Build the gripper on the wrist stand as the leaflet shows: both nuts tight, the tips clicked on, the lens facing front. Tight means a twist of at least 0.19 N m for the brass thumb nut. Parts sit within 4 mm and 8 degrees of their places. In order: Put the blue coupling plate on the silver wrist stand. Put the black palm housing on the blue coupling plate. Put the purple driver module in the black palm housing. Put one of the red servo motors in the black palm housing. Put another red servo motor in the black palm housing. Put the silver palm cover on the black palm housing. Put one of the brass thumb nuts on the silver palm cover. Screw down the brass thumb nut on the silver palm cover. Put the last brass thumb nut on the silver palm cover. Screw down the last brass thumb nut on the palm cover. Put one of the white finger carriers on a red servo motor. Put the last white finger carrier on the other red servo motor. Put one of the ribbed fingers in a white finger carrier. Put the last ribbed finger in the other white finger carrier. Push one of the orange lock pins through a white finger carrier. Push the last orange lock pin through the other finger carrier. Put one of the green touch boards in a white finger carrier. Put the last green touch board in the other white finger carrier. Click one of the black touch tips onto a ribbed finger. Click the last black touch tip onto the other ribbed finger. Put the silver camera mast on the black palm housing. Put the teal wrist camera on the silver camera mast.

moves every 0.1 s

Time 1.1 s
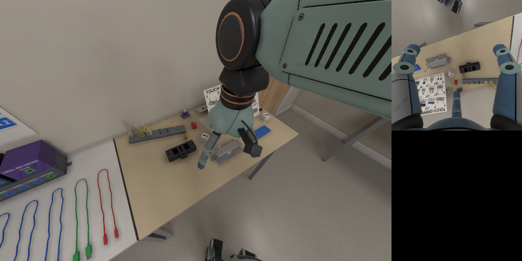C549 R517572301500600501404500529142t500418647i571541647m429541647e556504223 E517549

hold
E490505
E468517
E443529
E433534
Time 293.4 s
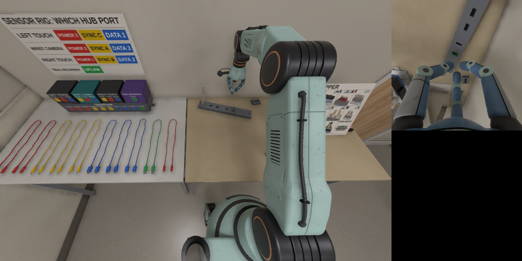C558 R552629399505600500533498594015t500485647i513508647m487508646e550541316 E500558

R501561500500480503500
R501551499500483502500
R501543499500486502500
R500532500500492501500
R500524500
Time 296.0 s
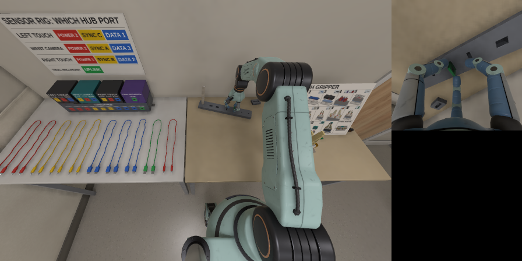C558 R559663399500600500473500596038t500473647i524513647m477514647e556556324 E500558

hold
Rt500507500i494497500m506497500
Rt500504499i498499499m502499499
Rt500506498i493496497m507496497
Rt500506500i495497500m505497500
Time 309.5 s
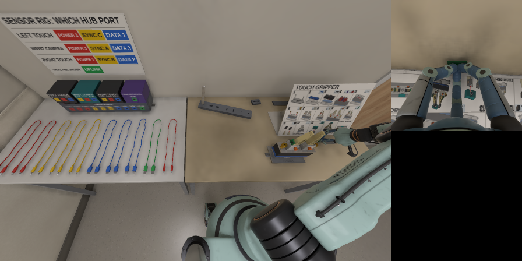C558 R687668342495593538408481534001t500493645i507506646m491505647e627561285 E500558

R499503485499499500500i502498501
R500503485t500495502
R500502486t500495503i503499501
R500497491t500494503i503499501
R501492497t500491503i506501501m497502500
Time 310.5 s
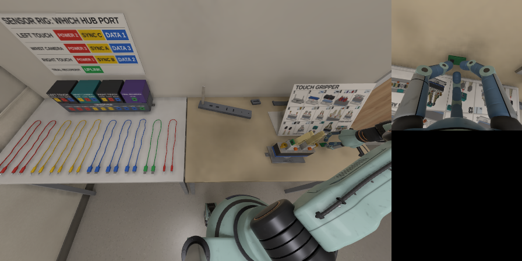C558 R687665336496597524402492519018t500482647i515508647m486508647e625558285 E500558

R501498502489485495500t500496500
R501497501489485496500t500492500i507504500m492504500
R501498502489485497500t500495500i505503500m495503500
R501499502490487497500t500493500i507504500m493504500
R501499501492489498500t500495500
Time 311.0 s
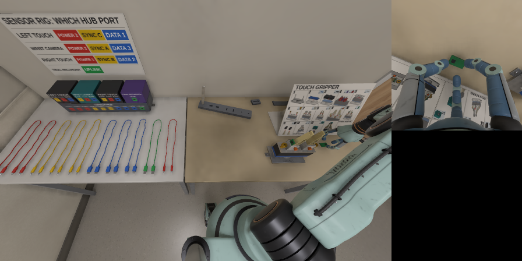C558 R688664336499600504400500492037t500473647i523513647m477513647e623562291 E500558

R500498501495493499500
R500500500
hold
hold
hold
Rt500493502i506504502m494504502
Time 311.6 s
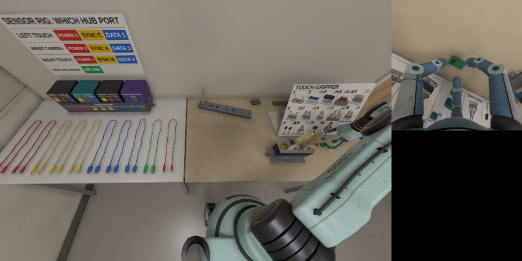C558 R688664336500600500401500486045t500470647i526515647m474515647e623564292 E500558

Rt500478504i521512504m479512504
Rt500461503i535521502m465520502
Rt500456498i537522498m463521498
Rt500471496i526515496m474515496
Rt500486496
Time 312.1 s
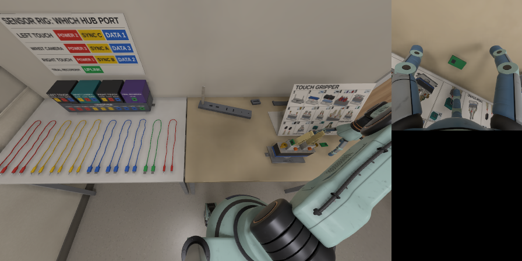C558 R688664336500600500401500486142t500420648i568539648m432539648e623564292 E500558

Ri505503498m495503498
Rt500498499
hold
Rt500506500i495497500m505497500
R500501500t500513500i490494500m510494500
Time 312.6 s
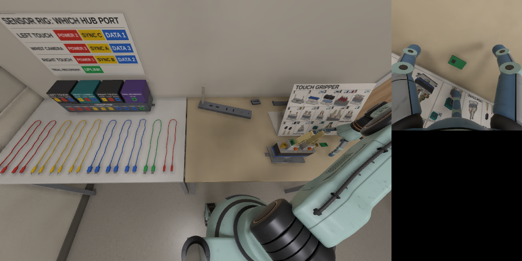C558 R688664336500600500401500486140t500422647i568539647m432539647e623564292 E500558

R501502500t500512500i491494500m510494500
R501502501t500509499i491495499m509495499
R501503501t500506500i491495500m509495500
R500506501t500505500i491495500m510494500
R501509501500501500500t500505500i490494500m510494500
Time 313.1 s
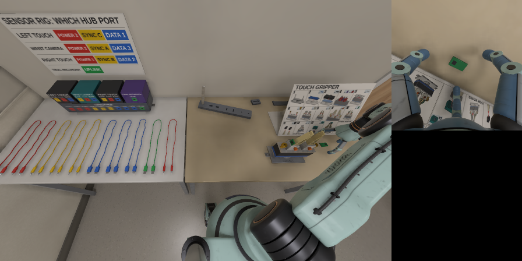C558 R688666336500600500401500486108t500436647i553530647m448530647e623565293 E500558

R501510501t500506500i491495500m510494500
R501511500t500507500i491495500m510494500
R500510500t500508500i490494500m510494499
R500510500t500509500i490494497m510494495
R500511500t500509500i490494493m510494491
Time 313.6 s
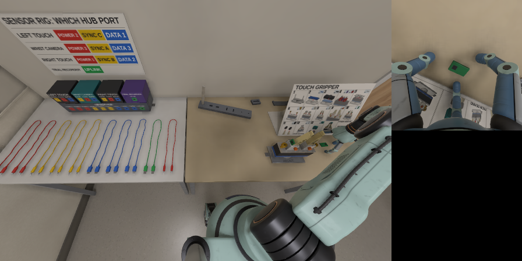C558 R689670337501600500401501487078t500447646i540523645m464521644e624569293 E500558

R500514501t500509500i489494492m512494487
R498513500t500512496i489493489m510494491
Rt500513495i491495492m503498495
Rt500513494i497498494m503498498
Rt500516492i498499498
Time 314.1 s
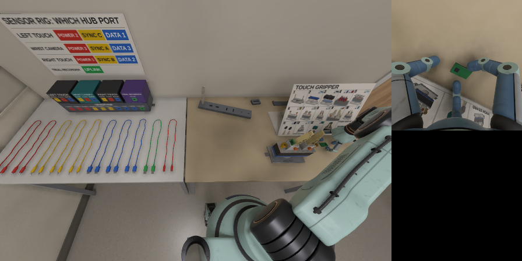C558 R690672337503600501401503487052t500458640i526515633m474515633e624569294 E500558

Rt500516494i497499499
Rt500508500i494497498m504498498
Rt500500503i493496498m505497498
Rt500498502i494496498m506497498
Rt500499500i495497499m505497499
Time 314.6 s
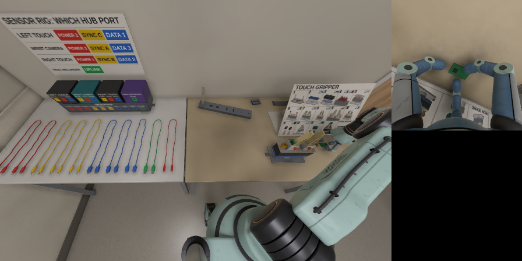C558 R689673337501600500401501487035t500468636i519511631m480511631e624570294 E500558

Rt500501498i496498499m504498499
Rt500502498i497498500m503498500
Rt500502498i497498500m503498500
R499502500t500502498
Rt500504497i496498500m504498500
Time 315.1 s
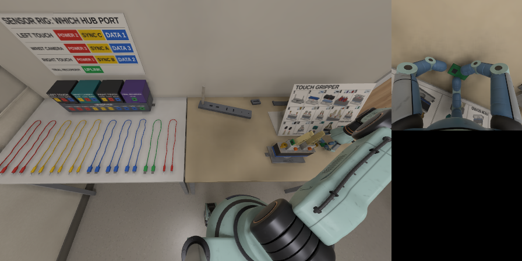C558 R689673337500600500401500487026t500471633i515508630m485508630e625571294 E500558

hold
Rt500502499
Rt500503499i497498500m503498500
Rt500503500i497499501m503498501
Rt500503500i497499501m503498501
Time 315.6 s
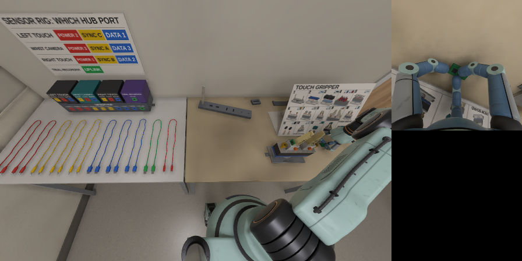C558 R689673337500600500401500487016t500476631i510506629m489506629e625571294 E500558

Rt500503500i498499500m503499500
Rt500503500i497498500m503499500
Rt500503500
Rm502499501
Rt500502500i498499501m502499501
Rt500502500m503499500
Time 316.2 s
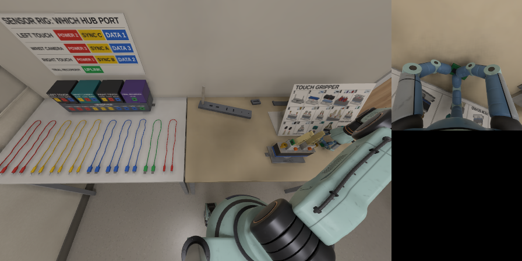C558 R689673337500600500401500487008t500480631i507503630m493504630e625571294 E500558

Rt500503500i497499500
Rm503498500
Rt500503499i497499499
Rt500503499i496499499m504498499
Ri496499499
hold
R499502499t500503499
R499500500
R500496500t500503499i496499499m504498499
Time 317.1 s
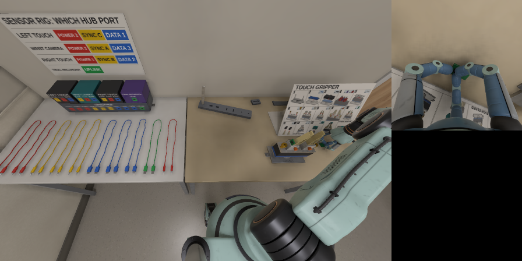C558 R689673337500600500401500487005t500483632i506502631m493503631e624570293 E500558

R500493500i495499498m505498498
R500491500t500502499m505498498
R500491500t500501501i499502501m501501501
R500491500t500504502i497501501m503500501
R500491499
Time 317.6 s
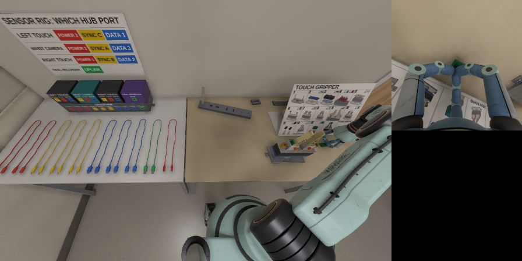C558 R689668337500600500401500487002t500487633i506502633m493503634e624568293 E500558

R500493500t500505501
Rt500505500m503499499
R500500500t500506500
Rt500506499
Rt500502498i496498497m504498497
Rt500498498i499500497m501499497
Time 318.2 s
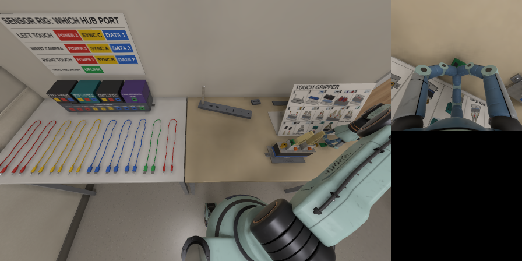C558 R689667337500600500401500487000t500492634i506503635m493504635e623566293 E500558

Rt500489499i508505498m492504498
Rt500483501i516510499m484509499
Rt500483500i517510500m483510500
hold
Rt500496499
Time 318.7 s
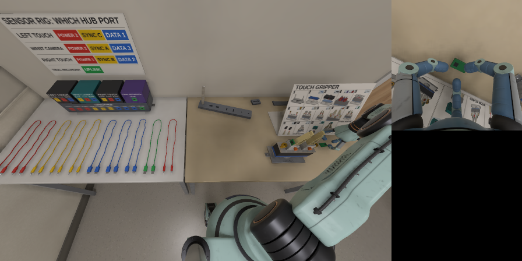C558 R689667337500600500401500487036t500473633i522513633m478513633e624567293 E500558

Rm498501500
hold
hold
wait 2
R499507500
R498513499500499500500
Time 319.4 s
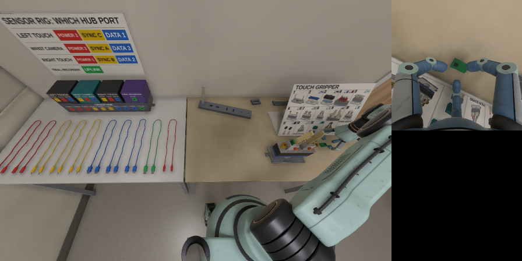C558 R689668337500600500401500487040t500472633i524514633m476514633e624567293 E500558

R498513500
R499509500
R499508500
R500508500
R500505500
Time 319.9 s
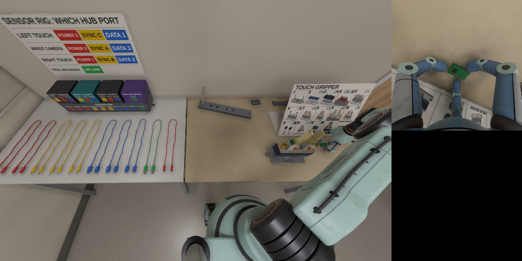C558 R688673336500600500401500486040t500472633i524514633m476514633e624570294 E500558

hold
hold
Rt500506500i496498500m504498500
hold
Ri496498500m504498500
Rt500503500i496498500m504498500
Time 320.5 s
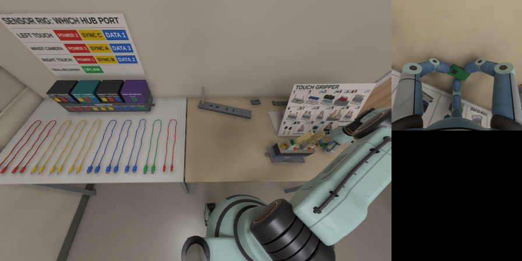C558 R688674336500600500401500486031t500478632i521512633m479512632e624570294 E500558

Rt500502500i496498500m504498500
Rt500502500i496498500m504498500
Rt500503500i498499500m502499500
R500500500t500499499
R500498500t500501498i496498497m504498497
R500495500t500502498i494497496m506497496
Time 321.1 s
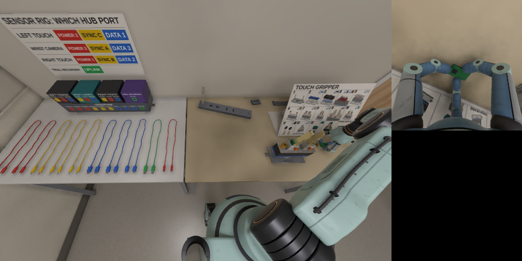C558 R688673336500600500401500486026t500479632i519510633m482510633e624570293 E500558

R500493500i495497497m505497497
R500491500m505498497
R500491500
R500491500
R500491500i495499497
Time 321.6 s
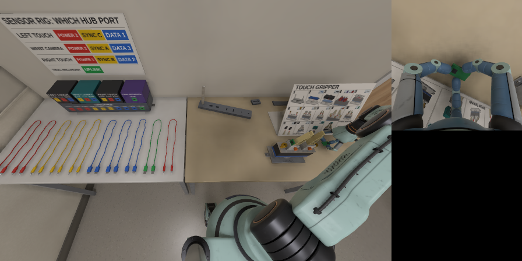C558 R688669336500600500401500486025t500480632i519509633m482509632e623567293 E500558

R500493500
R500497500
hold
R500500500
Ri494500498
R500493499
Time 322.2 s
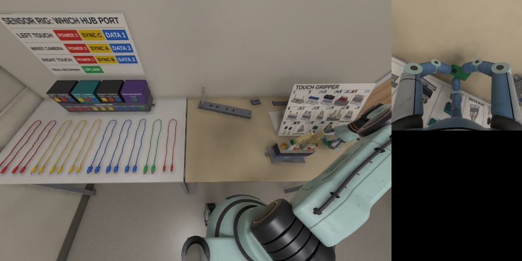C558 R688667336500600500401500486025t500480632i519509632m482509632e623566293 E500558

R500480497
R500468496
R500462496
R500464496
R501469496
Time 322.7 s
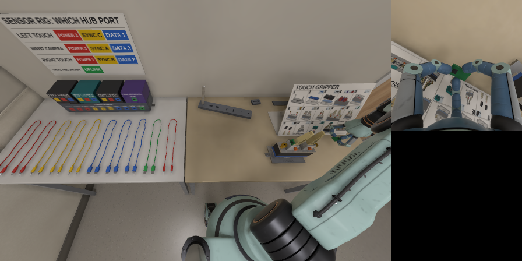C558 R688651335500600500401500486025t500480631i518509633m481509633e620556290 E500558

R500479497m506499497
R500491499
hold
hold
hold
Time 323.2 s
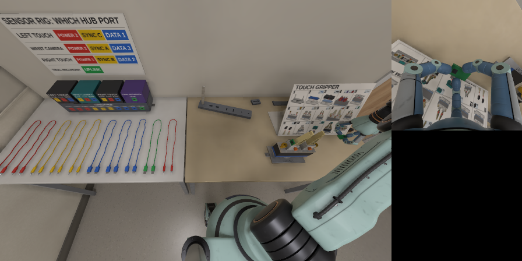C558 R688646334500600500401500486025t500481631i518509633m481510633e620553289 E500558

R499500500
hold
R499500500 B500499500
R498500500 B500498500
R498500500 B500498500
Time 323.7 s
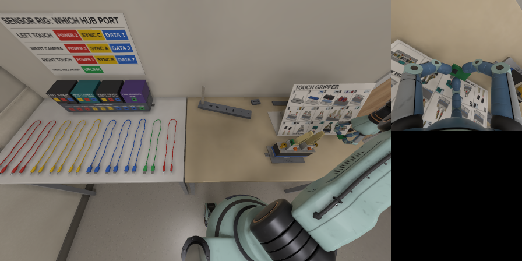C558 R687646334500600500401500486025t500481631i518509633m481510633e619553289 E500558

R498500500i494500497 B500497500
R496500500 B500497500
R496500499 B501496500
R496500499 B501496500
R495500500 B500495500
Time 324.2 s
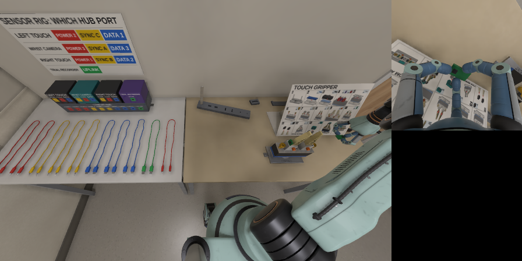C558 R686646334500600500401500486025t500481631i518510633m481510633e618551289 E500558

R494500500 B500494500
R494500499 B500494500
R494501499 B501494500
R493500500 B501493500
R492499500 B501492500
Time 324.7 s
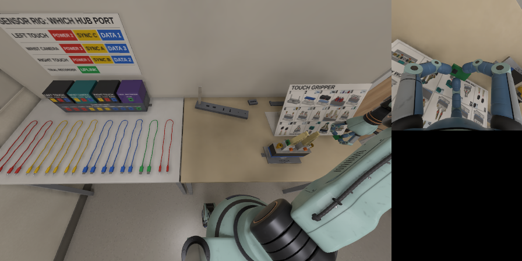C558 R682646333500600500401500486025t500481631i518510633m481510633e616548289 E500558

R492500499 B500492500
R492500499 B500492500
R490499499 B501491500
R490500500 B501490500
R491501500 B501490500
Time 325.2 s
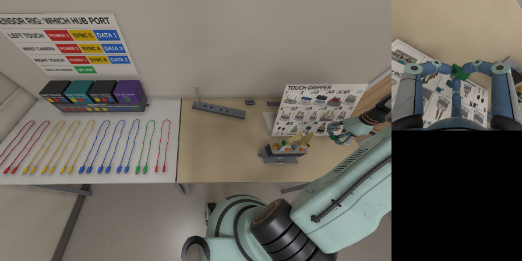C558 R677646333500600500401500486025t500481631i518510633m481510633e613544288 E500558

R490500499t500500499 B501490500
R488499498 B501489500
R488500499 B501489499
R489500499t500501500i495498497m506498497 B501488499
R488500499 B501488500
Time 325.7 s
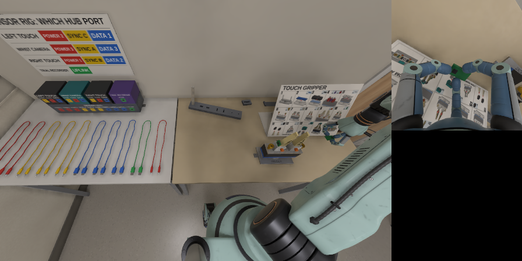C558 R671646332500600500401500486025t500480631i518509633m481509632e609540288 E500558

R487500499500500501500 B501487500
R487500499 B501487500
R487500499 B501487500
R486500499 B501487500
R485499499 B501486500
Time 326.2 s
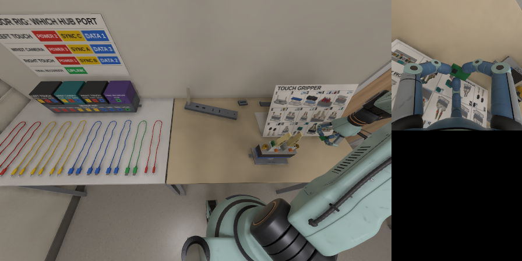C558 R663645332500600500401500486025t500480631i519509633m482509632e605535288 E500558

R486500499 B501486500
R486500499 B501485500
R485500499 B501485500
R485500499 B501485500
R484500499m505498498 B501484500
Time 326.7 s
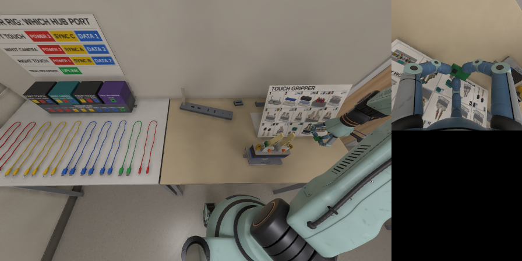C558 R655645331500600500401500486025t500480631i519509633m482509632e601531287 E500558

R484500498 B501484500
R484500498i495499498 B501484500
R483500499t500502499 B502484500
R483500499 B502484500
R484500499 B501483499
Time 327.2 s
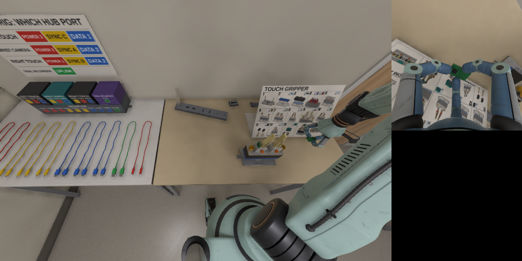C558 R646646330500600500401500486025t500481631i519509633m482509633e596527286 E500558

R483500498 B501483499
R483500498 B501483500
R483500499 B501483500
R482500499 B501483500
R482500499 B502483500
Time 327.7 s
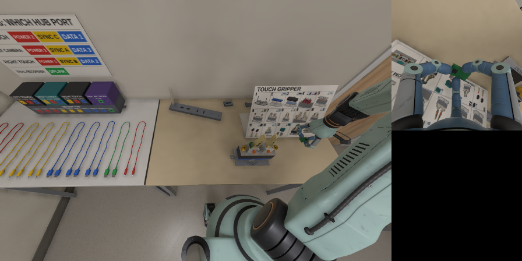C558 R636646330500600500401500486025t500481631i519509633m482509633e591524286 E500558

R482500498 B502482500
R482500499 B501482500
R483500499 B501482500
R483500498 B501482500
R482500498 B502482500
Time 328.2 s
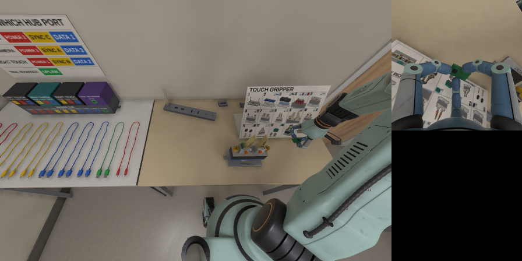C558 R627646329500600500401500486025t500481631i519509633m482509633e585520285 E500558

R482500499 B502483500
R482500499 B502483500
R482499499i495499498 B501482499
R482499498 B501482499
R482500498 B501482500
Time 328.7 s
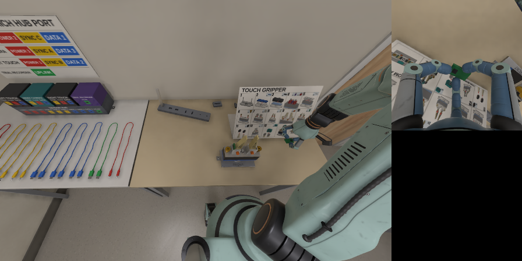C558 R617646328500600500401500486025t500481631i519509633m482509633e580517284 E500558

R482501498 B501482500
R483500499 B501483500
R483500499 B502483500
R482500498 B502483500
R483500499m505499498 B501483500
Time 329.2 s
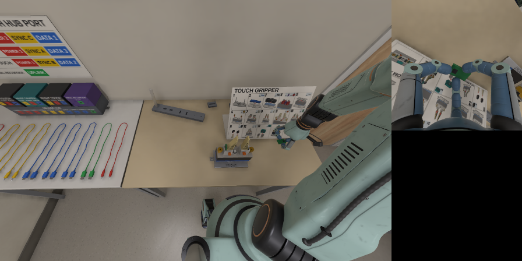C558 R607646327500600500401500486025t500481631i519509633m482509633e575515283 E500558

R484500499 B501483500
R483500498 B501483500
R483500498m505499497 B502483500
R483499499 B502484500
R484500499 B501484500
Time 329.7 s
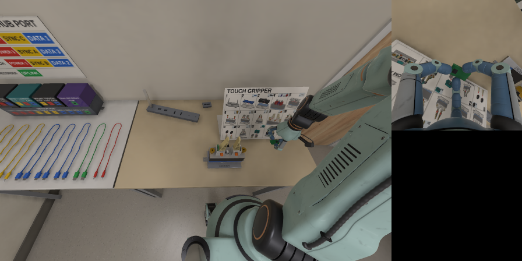C558 R598646326500600500401500486025t500481631i519509633m482509633e571513281 E500558

R484500499 B501484500
R484500498 B501484500
R485500499 B501485499
R485500499 B501485499
R485500498 B501485500
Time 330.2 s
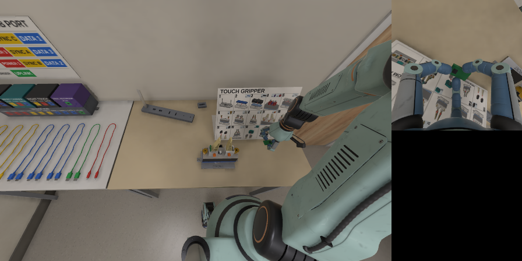C558 R590646326500600500401500486025t500481631i519509633m482509633e567512280 E500558

R486500499 B501486500
R487500499500500500500 B501486500
R486500499 B501486500
R487500499 B501487500
R487500499 B501487500
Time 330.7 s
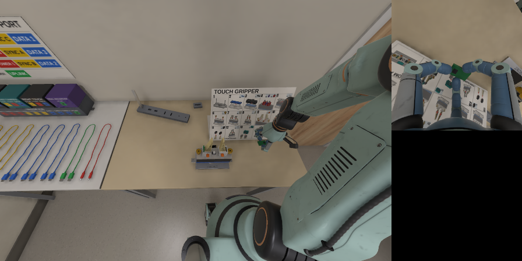C558 R582646325500600500401500486025t500481631i519509633m482509633e564511280 E500558

R487500499 B501488500
R487500499t500501499 B501488500
R488500499i494500497m505499498 B501488500
R489500499 B501489500
R489500499 B501489500
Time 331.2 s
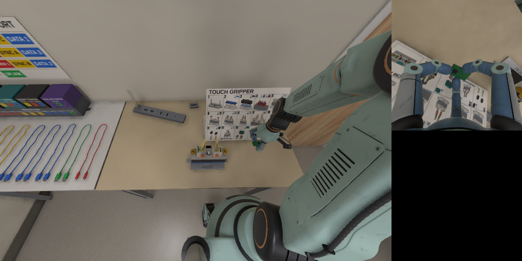C558 R576646324500600500401500486025t500481631i518510633m481509633e561510279 E500558

R489500499 B501489500
R490500499 B501490500
R491500499m506499497 B501491500
R491500499 B501491500
R491500500 B501491500
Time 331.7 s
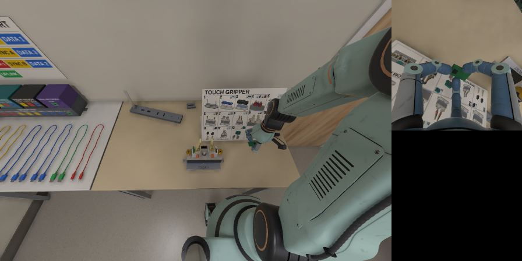C558 R571646324500600500401500486025t500481631i518510633m481509633e559510278 E500558

R492500500 B500492500
R493500499 B500493500
R493499499 B500493500
R493500500 B501493499
R494500500 B501494499
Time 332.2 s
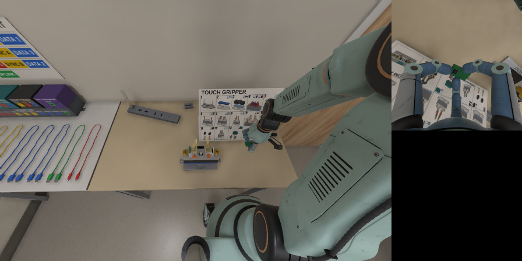C558 R567646324499600500401500486025t500481631i518510633m481509633e557509278 E500558

R495500500 B501495500
R495500499 B500495501
R495500499 B500495500
R497500499 B500496500
R497500500 B500497500
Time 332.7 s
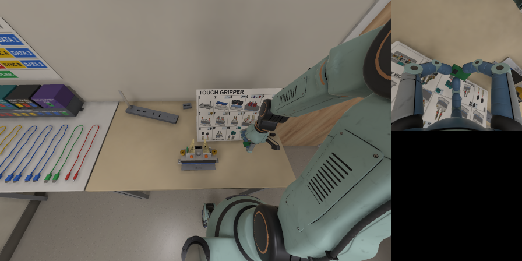C558 R564646323499600500401499486025t500481631i518510633m481509633e556509278 E500558

R496500500 B500498500
R497500500 B500498500
Ri495499498
R500500500m506500497 B501499500
R499500500
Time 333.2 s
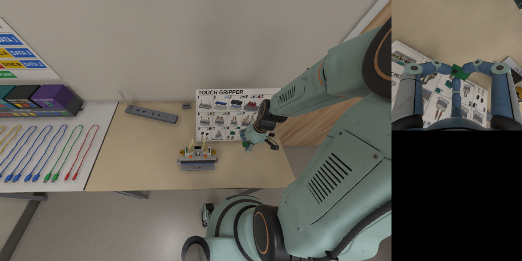C558 R563646323499600500401499486024t500481631i518510633m482510633e556509278 E500558

Ri494499497
Ri495498497m505498497
hold
hold
hold
